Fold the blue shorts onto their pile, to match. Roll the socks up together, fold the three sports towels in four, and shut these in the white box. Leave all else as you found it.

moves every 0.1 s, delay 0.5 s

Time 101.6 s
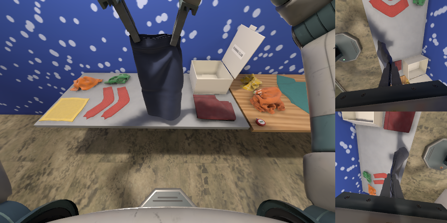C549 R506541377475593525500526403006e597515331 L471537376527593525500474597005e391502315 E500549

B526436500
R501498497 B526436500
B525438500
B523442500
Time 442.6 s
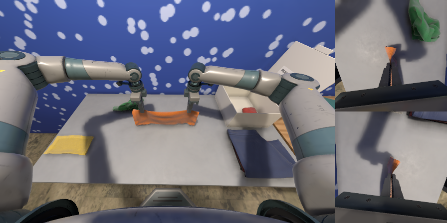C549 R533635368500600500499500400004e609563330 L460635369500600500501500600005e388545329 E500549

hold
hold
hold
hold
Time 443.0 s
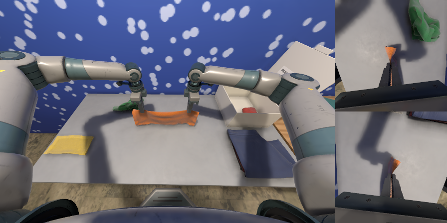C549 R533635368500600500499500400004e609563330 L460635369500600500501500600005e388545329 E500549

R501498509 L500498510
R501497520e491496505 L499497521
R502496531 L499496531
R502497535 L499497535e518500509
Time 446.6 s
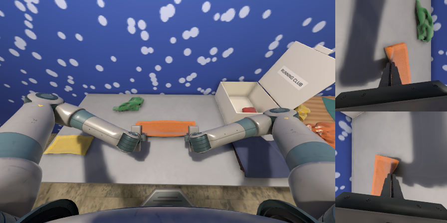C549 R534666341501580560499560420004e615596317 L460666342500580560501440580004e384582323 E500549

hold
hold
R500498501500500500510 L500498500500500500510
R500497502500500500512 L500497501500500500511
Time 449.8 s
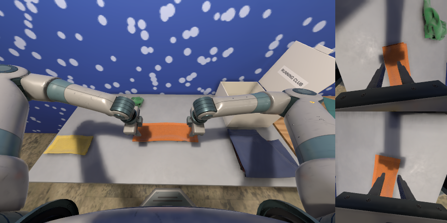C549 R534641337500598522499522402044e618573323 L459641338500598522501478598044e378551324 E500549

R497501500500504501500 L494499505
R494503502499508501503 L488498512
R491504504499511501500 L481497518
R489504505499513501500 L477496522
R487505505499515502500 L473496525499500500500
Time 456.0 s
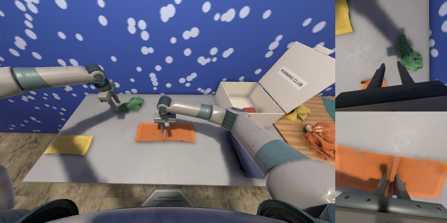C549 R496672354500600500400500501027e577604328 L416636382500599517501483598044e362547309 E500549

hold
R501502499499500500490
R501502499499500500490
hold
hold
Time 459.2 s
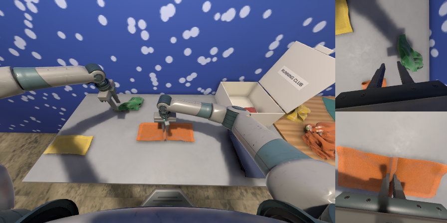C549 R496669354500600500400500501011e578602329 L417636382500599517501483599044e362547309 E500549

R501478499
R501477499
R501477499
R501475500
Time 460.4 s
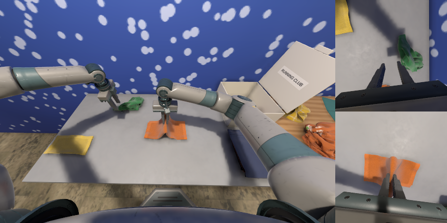C549 R497644355500600500400500501011e579589334 L417636382500599517501483599044e362547309 E500549

R504471502e502470506
R504473502
R503475501
R503477501e500478503
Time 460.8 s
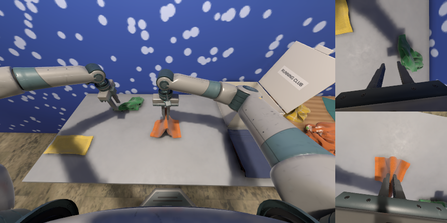C549 R498633355500600500400500501011e580579337 L417636382500599517501483599044e362547309 E500549

R503479501e502473503
R503481501e503476502
R503485500
R502489500
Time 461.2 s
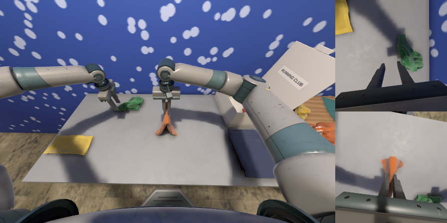C549 R499624356500600500400500501011e581569339 L417636382500599517501483599044e362547309 E500549

hold
hold
hold
hold
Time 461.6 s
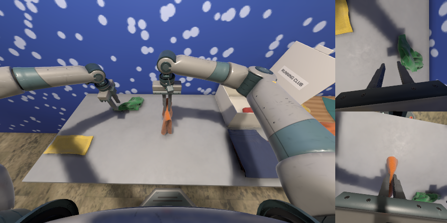C549 R500617357500600500400500501011e582561340 L417636382500599517501483598044e362547309 E500549

hold
hold
hold
hold
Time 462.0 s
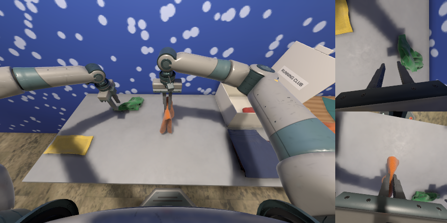C549 R500616357500600500400500501011e582560340 L417636382500599517501483599044e362547308 E500549

hold
hold
hold
hold
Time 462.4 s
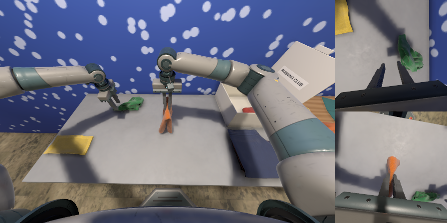C549 R500616357500600500400500501011e582560340 L417636382500599517501483599044e362547309 E500549

hold
hold
hold
hold
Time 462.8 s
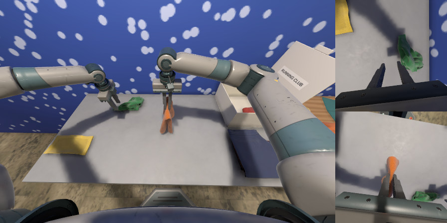C549 R500616357500600500400500501011e582561340 L417636382500599517501483599044e362547309 E500549

hold
hold
hold
hold
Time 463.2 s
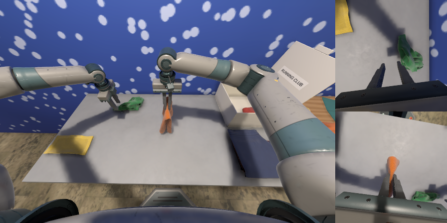C549 R500616357500600500400500501011e582561340 L417636382500599517501483599044e362547309 E500549

hold
hold
hold
hold
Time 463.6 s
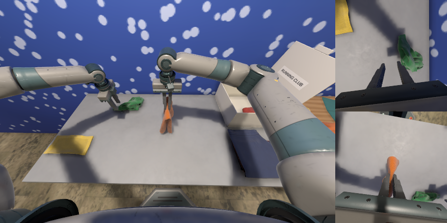C549 R500616357500600500400500501011e582561340 L417636382500599517501483599044e362547309 E500549

hold
hold
hold
hold
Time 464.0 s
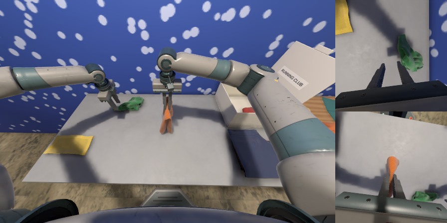C549 R500616357500600500400500501011e582561340 L417636382500599517501483599044e362547309 E500549

hold
hold
hold
hold
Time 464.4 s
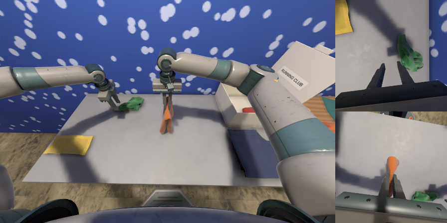C549 R500616357500600500400500501011e582561340 L417636382500599517501483599044e362547309 E500549

hold
R508495502501497500500
R515491505501493500500
R521486508500490500500
R525484510500488500500
R528482512500487500500
R530481512500486500500
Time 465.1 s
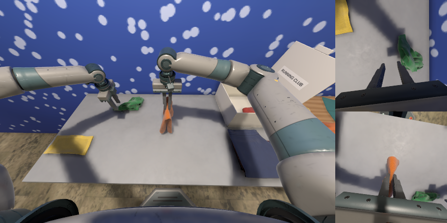C549 R500616357500600500400500500011e583560340 L417636382500599517501483599044e362547308 E500549

R532480513500485500500e522483494
R533479514500484499500e524475492
R534478515500483499500e524474491
R535478515500482500500
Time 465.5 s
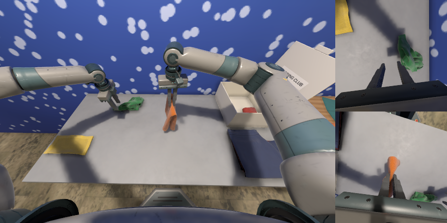C549 R510610362500600500401500484011e589557338 L417636382500599517501483598044e362547308 E500549

R536479515500482500500
R536479515500482500500
R536480515500482500500
R535481515500482500500e518485490
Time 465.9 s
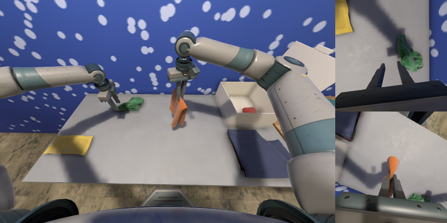C549 R520604367500600500406500467011e598550335 L416636382500599517501483598044e361547308 E500549

R534483515501482499500e516479490
R533484515501483499500e515482490
R532485514502483499500
R532487515503484499500
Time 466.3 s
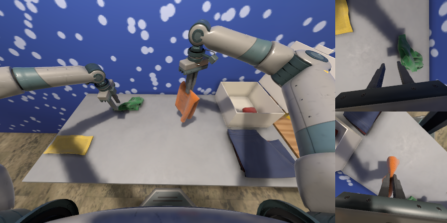C549 R532596372500600500416500446011e605546332 L416636382500599517501483599044e361547308 E500549

R532488516503483498500
R533488516504483498500
R533488516504482498500
R534488516504482498500
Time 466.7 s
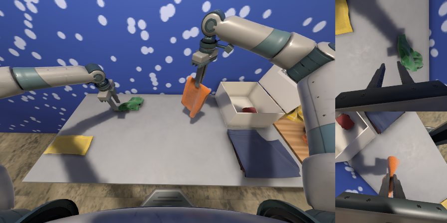C549 R544591378500600500429501429011e611540328 L416636382500599517501483598044e361547309 E500549

R534488517504481498500
R533489517504481498500
R532490517504482498500e510495492
R531490516504483498500
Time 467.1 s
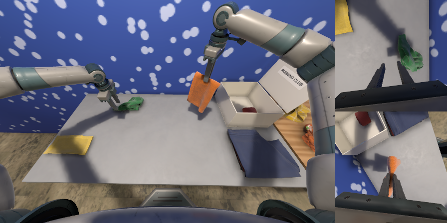C549 R557586385502600506448506415011e616539325 L416636382500599517501483599044e361547308 E500549

R530491515504484498500
R528491514504484499500
R525492512504485499500
R523492511504487499500
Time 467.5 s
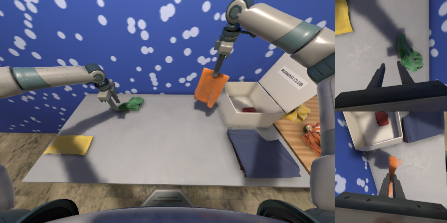C549 R567583391502600510467510406011e621537322 L416636382500599517501483598044e361547308 E500549

R519493509503489499500
R515494508502491499500
R510496505501494499500
hold
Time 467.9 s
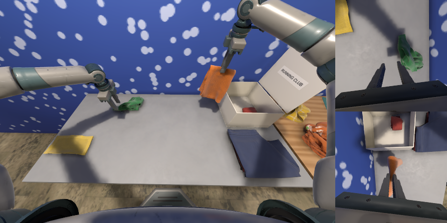C549 R578580397501599514486514402010e624537319 L416636382500599517501483598044e361547308 E500549

R501498499
hold
hold
hold
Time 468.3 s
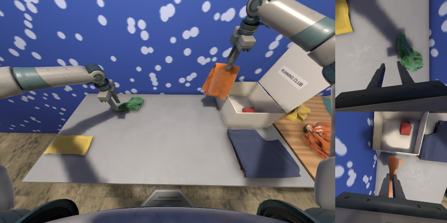C549 R584579400500599517498517401010e626536318 L416636382500599517501483598044e361547308 E500549

hold
hold
R500499498
hold
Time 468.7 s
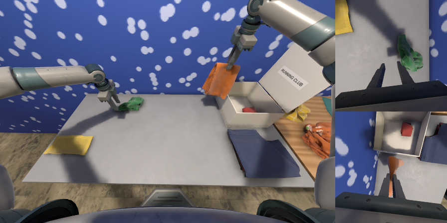C549 R584579400501599517499517402010e626536318 L416636382500599517501483599044e361547308 E500549

hold
hold
hold
B500497500
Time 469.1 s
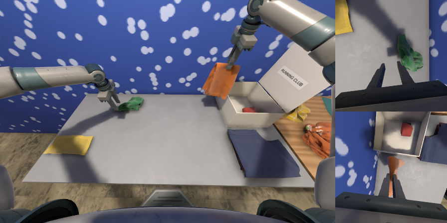C549 R584579400501599517499517401010e626536318 L416636382500599517501483599044e361547308 E500549

B502487500
B504473499
B505459499
B506448498
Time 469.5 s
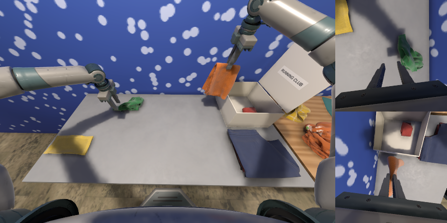C549 R584579400501599517499517401010e626536318 L416636382500599517501483599044e361547308 E500549

B507442498
B508442498
B507446499
B506454499
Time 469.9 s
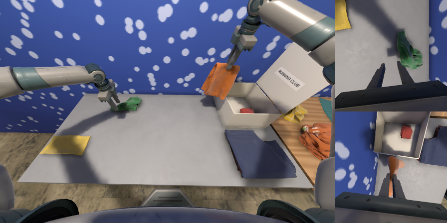C549 R585578400501599517499517401010e625536318 L418637382501599517501483599044e360547308 E500549

B504465499
B503480499
hold
hold
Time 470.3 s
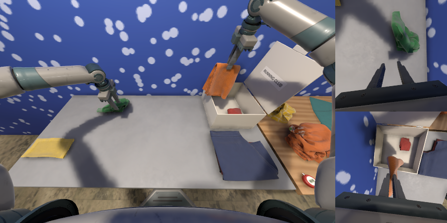C549 R584579400500599517499517401010e624536318 L416636382500599517501483599044e360547308 E500549

hold
hold
hold
hold
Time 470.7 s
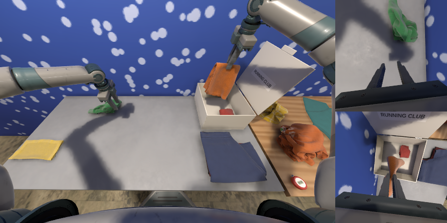C549 R583579400500599517499517401010e624536318 L415636382500599517501483598044e359547308 E500549

hold
hold
hold
hold
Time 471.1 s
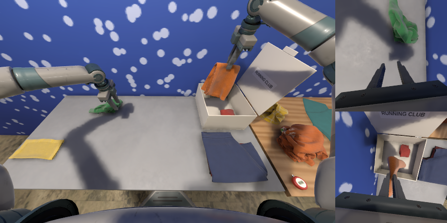C549 R584578400501599517499517401010e626536318 L416636382500599517501483599044e362547309 E500549

hold
hold
hold
hold
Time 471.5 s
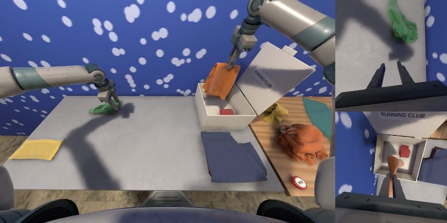C549 R584579400501599517499517401010e626536318 L416636382500599517501483599044e361547309 E500549

hold
hold
hold
hold
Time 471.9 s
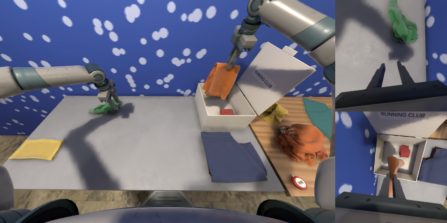C549 R584579400501599517499517401010e626536318 L416636382500599517501483598044e361547308 E500549

hold
hold
hold
hold
